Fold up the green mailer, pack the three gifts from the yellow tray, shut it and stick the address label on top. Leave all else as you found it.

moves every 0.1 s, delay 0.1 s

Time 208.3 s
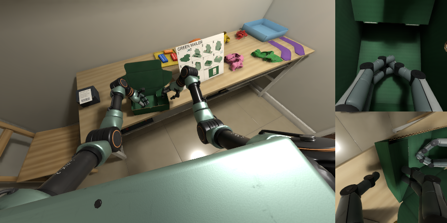C558 R499653376455589501411456489046t500467645i512530646m488530647e542613301 L462664369549586512521502402000t500503643i512500645m488504639e441605284

R490511502500493487500t500506499i500496500m500496499
R492512500500498488500t500504500i500495500
R495512499501500490500t500503500m500496500
R497514499501500492500t500503500i500496500m500496500
R500514500501500494500t500503500i500496500
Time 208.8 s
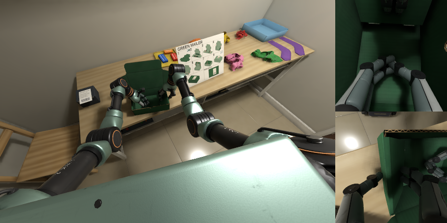C558 R495658376474597498405475480036t500474645i512527646m488527646e533609302 L462664369549586512521502402000t500503643i512500645m488504639e441605284

R502512501499500498500t500504500i500496500m500496500
R505508502497500502500t500505499i500495499m500496500
R506505503496500503500t500506498i500494499m500495499
R504503502498500502500t500506498i500493499m500494499
Rt500506499i500493499m500493499
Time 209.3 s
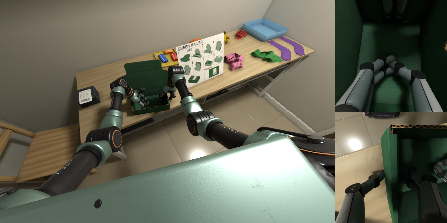C558 R496662377475597494405474480026t500479644i512523646m488523646e534608304 L462664369549586512521502402000t500503643i512500645m488504639e441605284

Rt500506499i500493499m500493499
Rt500507499i500492498m500492499
Rt500508498i500490498m500491498
R501501501499500502500t500509497i500489497m500490497
R502500501498500506500t500510497i500489497m500489497
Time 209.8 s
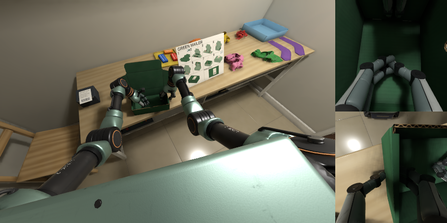C558 R496662377474596495406474480023t500481644i512521646m488521646e535608304 L462664369549586512521502402000t500503643i512500645m488504639e441605284

R502500501498500510500t500511496i500489497m500489497
R502499501498500511500t500512496i500488496m500488497
R502498501498500509500t500512496i500486496m500487496
Rt500513496i500485495m500485495
hold
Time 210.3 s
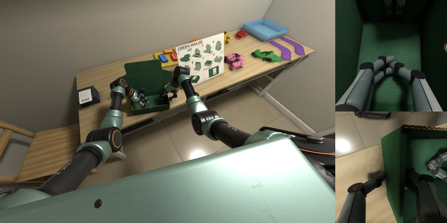C558 R497662376461592491410460481020t500483644i512521647m488521647e540609305 L462663369549586512521501402000t500503643i512500645m488504639e441605283

R499498501t500514495i500483494m500484494
hold
Rt500515493i500483493m500484493
Rt500518492i500483493m500483493
hold
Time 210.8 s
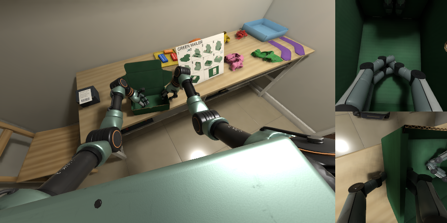C558 R497661376461592491410460481016t500483644i512516646m488516646e540609305 L462664369549586512521502402000t500503643i512500645m488504639e441605283

R499497501t500519492
Rt500520491i500486494
Rt500521490i500486494m500486494
hold
hold
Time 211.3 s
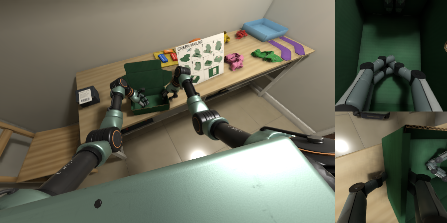C558 R497661376461591491410460481010t500485644i512512645m488512645e540609305 L462663369549587512521501402000t500503643i512500645m488504639e441605283

Rt500522490m500488495
hold
hold
R497497500i500489496m500489496
hold
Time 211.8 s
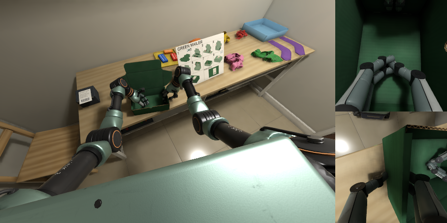C558 R497661376461592491410460481007t500486644i512510644m488510644e540609305 L462664369549587512521501402000t500503643i512500645m488504639e441605283

Rt500522489i500489496
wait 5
R496499499502500491500
R496500499504500481500
R495501498505500477500t500522489i500488495m500489495
R496502498505500477500
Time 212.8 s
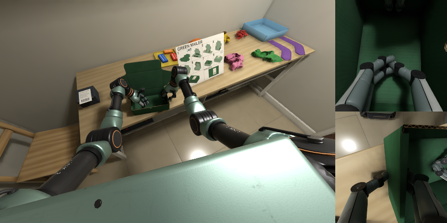C558 R497662376477597495405477480004t500488644i512509645m488509644e532608303 L461664369549587512521501402000t500503643i512500645m488504639e441605283

R498502498503500485500
R499502498
hold
hold
Rt500512494i500495498m500495498
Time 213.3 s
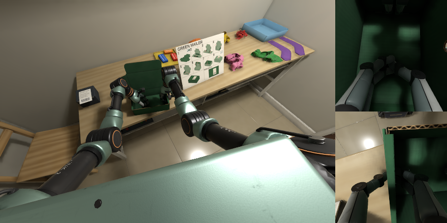C558 R497662376494600500402494480004t500488644i512509644m488509644e528607302 L462664369549586512521502402000t500503643i512500645m488504639e441605284

R500502499t500499500i500499500m500499500
Rt500499500i500501500m500501500
Rt500499500i500501500m500502500
Ri500501500
Rt500499500i500502500m500502500
Rt500490500i500512501m500510501
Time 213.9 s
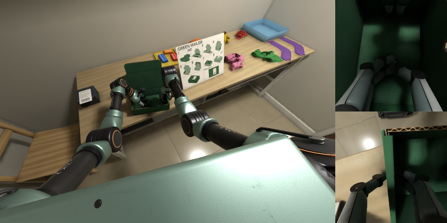C558 R497662376495600499402495480008t500485645i512510645m488511644e528607302 L462664369549586512521502402000t500503643i512500645m488504639e441605284

Rt500488500i500515501m500511502
Rt500492501i500512502m500510502
Ri500505501
R500493501499501501500m500503501
R500481502498504503500
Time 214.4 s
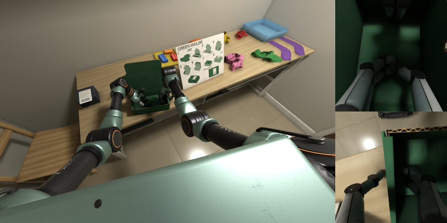C558 R497662376495600499402494480032t500474646i512524646m488522646e528607303 L462664369549586512521502402000t500503643i512500645m488504639e441605284

R500471502498507504500
R500469502498508505500
R500468502498508505500
R501469502497507505500
R501475501494512506500t500506500i500496500m500495500
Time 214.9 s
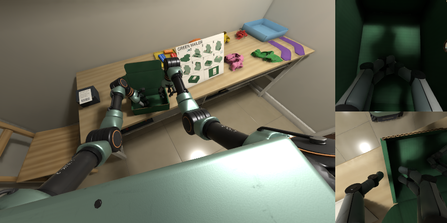C558 R497646376486599497401486493032t500475646i512524646m488523647e530605305 L462664369549586512521502402000t500503643i512500645m488504639e441605284

R500486502490520508500
R499495501488526510500t500506500i500496500m500495500
R499498501487527510500t500506500i500496500m500495500
R499498501486528510500t500506500i500496500m500495500
R499498501486528511500t500506500i500496500m500495500
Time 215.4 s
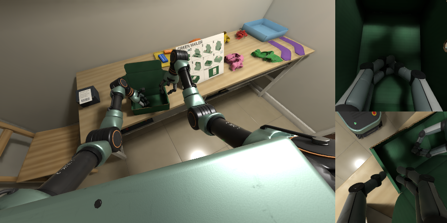C558 R497640376467594488411473536018t500483646i512519646m488517647e537604310 L462664369549586512521502402000t500503643i512500645m488504639e441605284

R499498500487527511500t500506500i500496500m500495500
R499498500487527510500t500506500i500496500m500495500
R499498500486528510500t500506500i500496500m500495500
R498498500486528510500t500506500i500496501m500494500
R499498499487528511500i500496501m500494500
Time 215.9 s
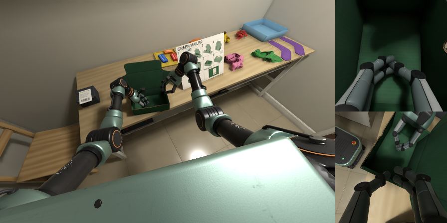C558 R496639376446583488442473577004t500491646i512514646m488511647e544608308 L462664369549586512521502402000t500503643i512500645m488504639e441605284

R498498499487528511500i500495500m500495500
R499500499487525513500i500494500
R498502499489519517500i500494499
R498506499490513523500t500505497i500496498m500495498
R497508499493508529500t500507496i500496497m500493497
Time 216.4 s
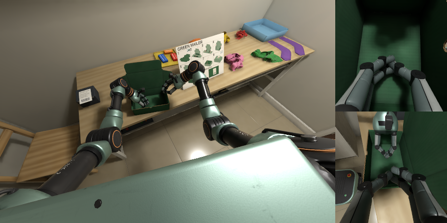C558 R494637376422563501492488599000t500495646i512506647m488505647e556616298 L462664369549586512521502402000t500503643i512500645m488504639e441605284

R497509499495505531500t500513493i500492496m500489495
R497510499495504532500t500514492i500490495m500488494
R498513500496504525500t500509496i500495498m500492496
R499518501498503513500t500501500i500500501m500498499
R499519500500501504500i500501500m500499499
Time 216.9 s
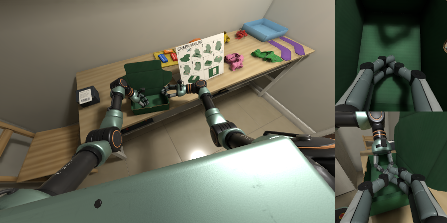C558 R493642375402518505504497600000t500497644i512504645m488503646e560618295 L462664369549587512521502402000t500503643i512500645m488504639e441605284

R499515500t500500499i500501500
R499513500t500500499m500499499
R500517500t500501499m500498499
R501518500i500499500m500499500
Rm500499500
